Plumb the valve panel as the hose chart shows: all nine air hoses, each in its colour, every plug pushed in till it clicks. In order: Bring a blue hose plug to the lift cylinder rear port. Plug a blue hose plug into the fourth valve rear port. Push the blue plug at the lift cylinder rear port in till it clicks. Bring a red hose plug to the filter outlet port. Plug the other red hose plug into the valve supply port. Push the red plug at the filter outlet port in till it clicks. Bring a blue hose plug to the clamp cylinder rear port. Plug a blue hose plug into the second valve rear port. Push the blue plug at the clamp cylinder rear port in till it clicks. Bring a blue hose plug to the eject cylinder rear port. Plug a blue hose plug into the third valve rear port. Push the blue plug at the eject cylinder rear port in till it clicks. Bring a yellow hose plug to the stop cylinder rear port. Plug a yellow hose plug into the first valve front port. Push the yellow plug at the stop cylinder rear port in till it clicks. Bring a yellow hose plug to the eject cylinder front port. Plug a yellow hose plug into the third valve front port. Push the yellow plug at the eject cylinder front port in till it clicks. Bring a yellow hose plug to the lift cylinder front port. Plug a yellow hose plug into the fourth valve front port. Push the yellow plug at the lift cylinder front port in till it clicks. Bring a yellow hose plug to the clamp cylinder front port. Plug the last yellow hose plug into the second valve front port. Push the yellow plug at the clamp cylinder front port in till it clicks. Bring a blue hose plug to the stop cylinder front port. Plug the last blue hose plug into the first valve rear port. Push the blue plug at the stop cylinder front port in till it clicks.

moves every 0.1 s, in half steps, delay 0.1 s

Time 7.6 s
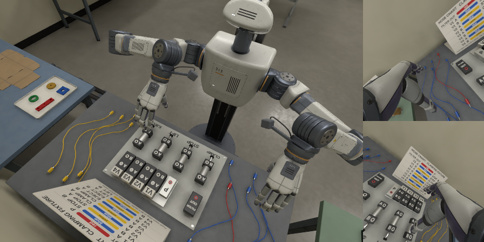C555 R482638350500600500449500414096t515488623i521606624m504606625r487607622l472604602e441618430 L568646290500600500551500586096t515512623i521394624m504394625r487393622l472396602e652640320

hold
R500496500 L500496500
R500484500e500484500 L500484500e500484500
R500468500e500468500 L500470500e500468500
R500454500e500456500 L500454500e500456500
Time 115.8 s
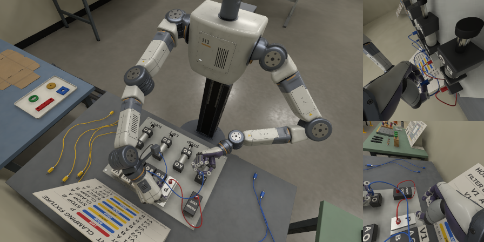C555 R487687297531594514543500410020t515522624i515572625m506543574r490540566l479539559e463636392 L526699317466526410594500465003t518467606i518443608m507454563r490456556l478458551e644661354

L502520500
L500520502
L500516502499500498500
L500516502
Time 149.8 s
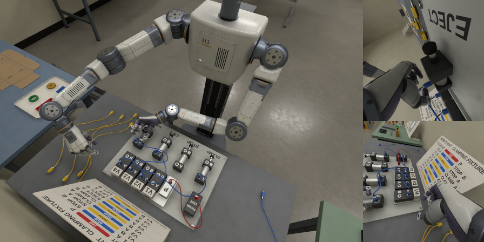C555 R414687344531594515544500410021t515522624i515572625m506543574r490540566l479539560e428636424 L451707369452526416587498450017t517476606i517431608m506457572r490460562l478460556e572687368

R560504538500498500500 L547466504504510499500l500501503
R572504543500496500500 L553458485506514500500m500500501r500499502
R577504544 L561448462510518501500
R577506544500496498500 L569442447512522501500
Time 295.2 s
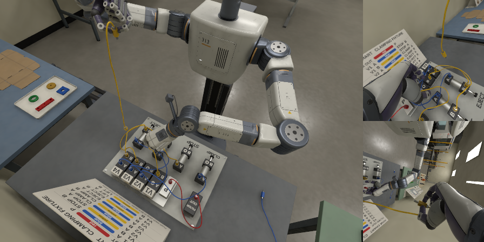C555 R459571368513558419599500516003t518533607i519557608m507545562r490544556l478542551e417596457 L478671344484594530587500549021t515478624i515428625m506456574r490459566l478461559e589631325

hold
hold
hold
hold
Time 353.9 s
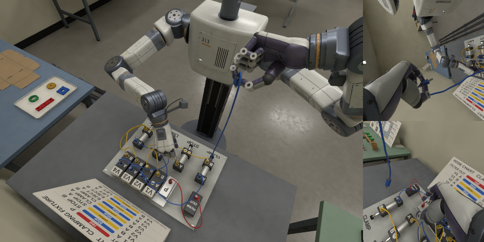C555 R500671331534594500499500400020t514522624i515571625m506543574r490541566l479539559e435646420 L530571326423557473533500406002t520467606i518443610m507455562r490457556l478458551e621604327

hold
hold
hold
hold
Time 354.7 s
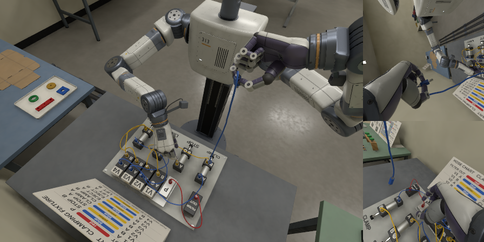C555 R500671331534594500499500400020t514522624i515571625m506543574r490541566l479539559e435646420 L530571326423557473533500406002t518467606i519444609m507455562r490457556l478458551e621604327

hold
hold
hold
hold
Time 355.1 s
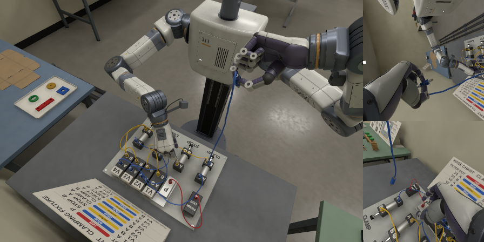C555 R500671331534594500499500400020t514522624i515571625m506543574r490541566l479539559e435646420 L530571326423557473533500406002t517467607i519444609m507455562r490457556l478458551e621604327

hold
hold
hold
hold
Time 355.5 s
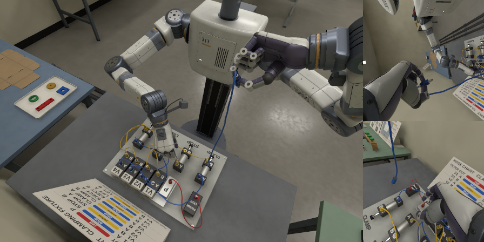C555 R500671331534594500499500400020t514522624i515571625m506543574r490541566l479539559e435646420 L530571326423557473533500406002t517467607i519444609m507455562r490457556l478458551e621604327

hold
Lt500493495
hold
R502500499
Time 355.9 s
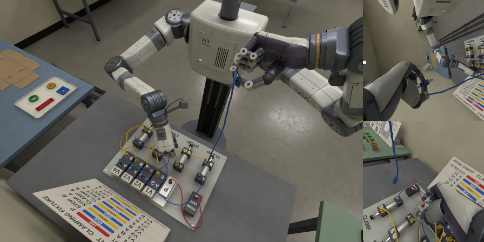C555 R500671331534594500499500400020t514522624i515571625m506543574r490541566l479539559e435646420 L530571326423557473533500406002t518467607i519444609m507455562r490457556l478458551e621604327

R508502494500494498500
R514504487503488495500
R520504476504478491500
R529504468507472487500
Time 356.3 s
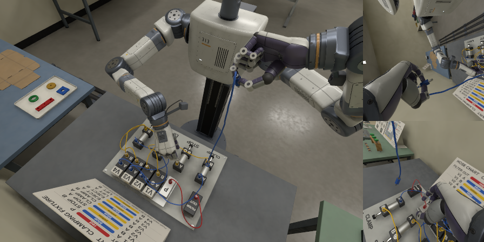C555 R502671329536593503505502400020t514522624i515571625m506543574r490541566l479539559e436646418 L530571326423557473533500406002t518467607i519444609m507455562r490457556l478458551e621604327

R532506465508468485500
R534506463508466485500
R532506463507468487500
R534506463507468487500
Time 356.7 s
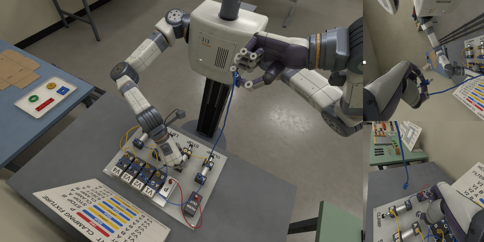C555 R509672322543589518528506404020t514522624i515571625m506543574r490541566l479539559e443646410 L530571326423557473533500406002t518467607i519444609m507455562r490457556l478458551e621604327

R534508465508468485500
R534508465508468485500
R534508463508468485500
R536506466505468487500e582464438
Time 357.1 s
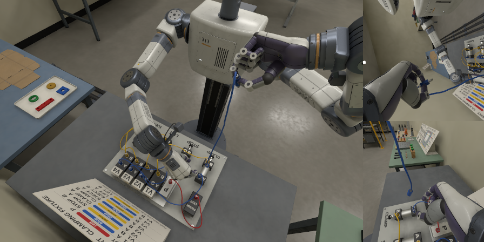C555 R516673316546583533550507414020t514522624i515571625m506543574r490541566l479539559e456645399 L530571326423557473533500406002t518467607i519444609m507455562r490457556l478458551e621604327

R530506472505474489500e575458449 Le505496503
R517502482503482495500e561464462
R508502492501490496500e536480480
hold
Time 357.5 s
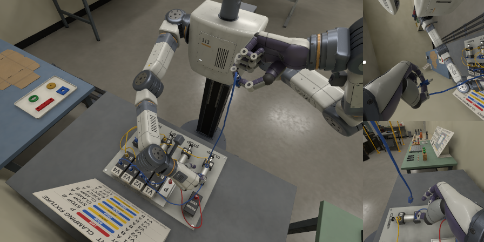C555 R521674311545578544564506424020t514522624i515571625m506543574r490541566l479539559e471638388 L530571326423557473533500406002t518467607i519444609m507455562r490457556l478458551e622603328

hold
R496500499
hold
hold
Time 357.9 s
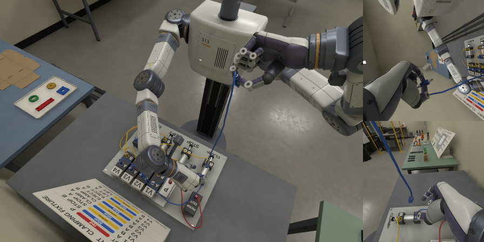C555 R521674311545578544565505424020t514522624i515571625m506543574r490541566l479539559e473637388 L530571326423557473533500406002t518467607i519444609m507455562r490457556l478458551e622603328

R506498501
R511496505501500502500
R516494508501498502500e494492499
R522490512e488488499
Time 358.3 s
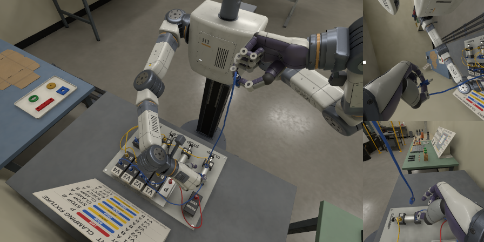C555 R523674312544578544565506424020t514522624i515571625m506543574r490541566l479539559e473637388 L530571326423557473533500406002t518467607i519444609m507455562r490457556l478458551e622603328

R526488513502496500500e489484501 Lt501492495i502514491
R526488513502496500500e490480499
R520492509e492484498
R513494507e492492500
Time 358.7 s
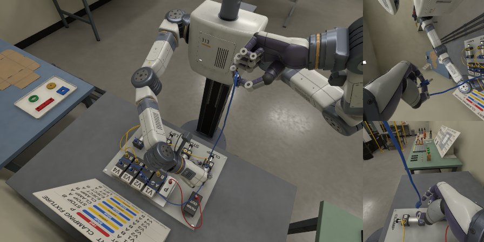C555 R527671314542578546567508426020t514522624i515571625m506543574r490541566l479539559e471634388 L530571326423557473533500406002t518467607i518444609m507455562r490457556l478458551e622603328

hold
hold
hold
hold
R502500500502498500500t501507500i500495500 Lt500493495i503513492
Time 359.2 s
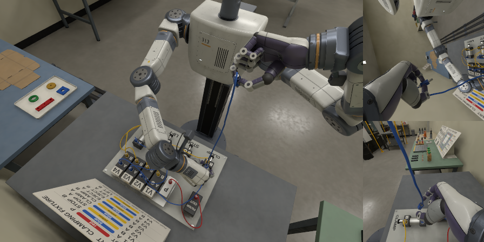C555 R528671315542578546567508426020t514522624i515571625m506543574r490541566l479539559e469633388 L530571326423557473533500406002t518467607i518444609m507455562r490457556l478458551e622603328

R502500500502496500500 Lt500494495i502512492
R502500499500496500500i500495500e510492494 Lt500495496i502512493
R500500500500496500500t500505500i500495500e508492494
R500500500500496500500t500504500i500495500e508492494 Li496510493
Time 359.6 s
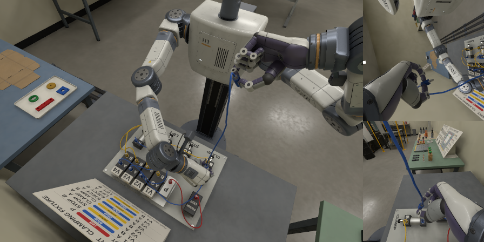C555 R529671315541578547568508427012t515528625i515566626m506543574r490541566l479539559e471632387 L530571326423557473533500406002t518467607i525445609m507455562r490457556l478458551e622603328

R500500500500496500500t499504500i500495500 Lt502494495
Rt500505500i501494500
Rt500505500i501494500
R500500500t500505500i500494500 Lt503495495
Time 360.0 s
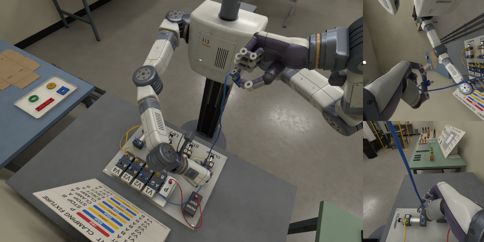C555 R529671315540578549570508429003t515534625i516560626m506543574r490541566l479539559e472631386 L530571326423557473533500406002t517467608i525445608m507455562r490457556l478458551e622603328

Rt500501500i500496500
Rt501509496i502490496m500500499r500500499l500500499
Rt502516494i503484493m500500497r500500497l501500497 L500502500
R492502500500502502500t502519493i503483492 L501510496
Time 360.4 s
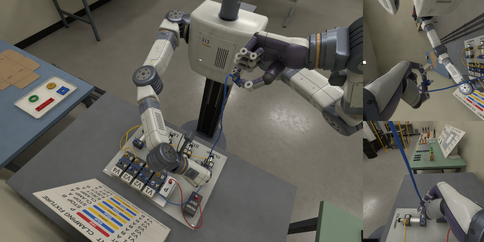C555 R529671315540578548570508429000t515537624i516554626m506543574r490541565l478539559e472631386 L530571326423557473533500406002t518467607i525445609m507455562r490457556l478458551e622603328

R482504499497504503500t502518493i503484493m500500497r500500497l501501497 L501524494498498501500
R463508499495508505500t500499502i500501502m500500503r500500503l500500503 L501544488497496503500
R451510500492512506500t500500502i500500502 L500562484497494503500
R434514500492516508500t500502501i500497500 L502578478499492506500
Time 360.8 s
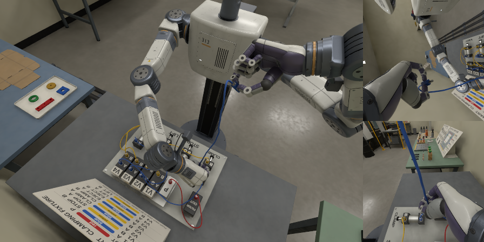C555 R525672315540579546568508427000t515541623i517552625m506543571r491540563l479540557e469632388 L530576325423556471535499406002t518467607i525445609m507455562r490457556l478458551e624607328

R424516499489520510500t500506500i501494499 L500590475497490505500e555550520
R418518498489520512500t500507499 L501596473497490505500e557548527
R418518500489520512500t501508498i501495498 L501598473496490507500e555546528
R419520500489520512500t502518492i503482492m500500497r500500498l500500498 L503600474496490507500e548544529
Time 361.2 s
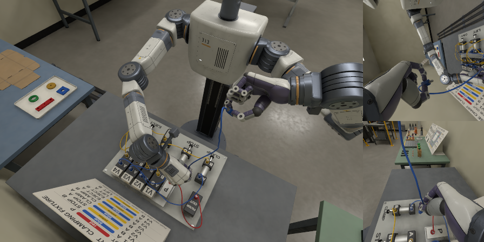C555 R510675314539585535557507418000t515541626i517551626m506543574r491540566l479539560e455633395 L530593319423553465541499409002t518467607i525445609m507455562r490457556l478458551e634617332

R419520500487522511500t503529485i505472485r500500497 L503600474497490505500e548538531
R418518498487522511500t504534483i506468482m500500497l501500497 L501598473497490505500
R420520498489520512500m500500497r499500497 L501598473497490505500
R428526500491516510500m500500497r499500497l501500498 L501600473496490507500
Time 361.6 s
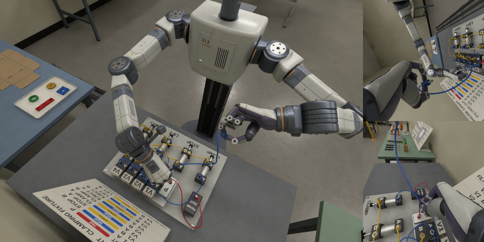C555 R493679313537591521543503410000t512543624i517550625m506543571r491540564l479539558e444633403 L531613314423548458547499412002t518467607i525445609m507455562r490457556l478458551e644625338

R438530499492514508500m500500497r500500497l500500498e475502527 L503600472496490507500
R453536498494510507500m500500497r500500497l500500498 L503600472496490507500
R466540497m500500497l500500498 L501598471497490505500t503494495i496511493
R473546499498502501500m500500497r500501497l500501498 L501598473497490505500t503495495i495510494e511524515
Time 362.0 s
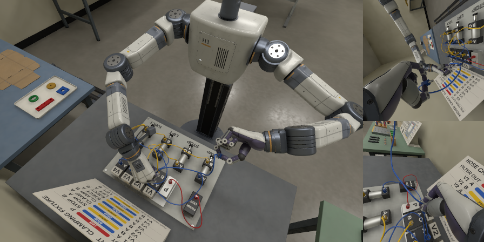C555 R480685313533594512534501406000t511543624i517549625m506543568r490540560l479540555e439634409 L531634308424543451553499416002t519467607i525445609m507455562r490457556l478458551e650631343

R478548498m500500497l500501498 L501596473497490505500t502494495e511524515
R482544499m500501498r500501498l500501498 L502588478497490505500i502509495e503526511
R488536499r500501499 L501572482499492506500e498528508
R492526500m500501499l500501499 L502552486499494504500t499495496
